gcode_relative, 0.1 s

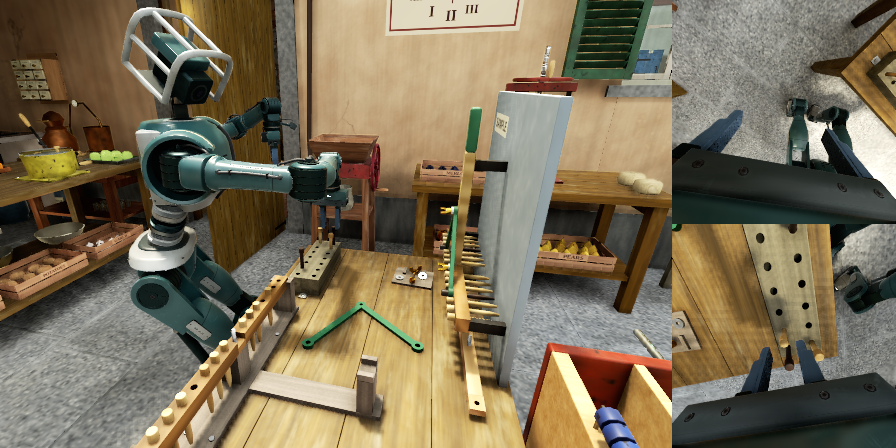R 448 -70 143, 0 0 -100, -88 47 0, 34. L 298 280 294, 0 0 -100, 0 -100 0, 110. Base. Camera 223 -1120 571, 21 91 -37, 97 -23 -1

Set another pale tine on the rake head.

T1 G91 G1 X0.1 Y0.1 Z-4.0
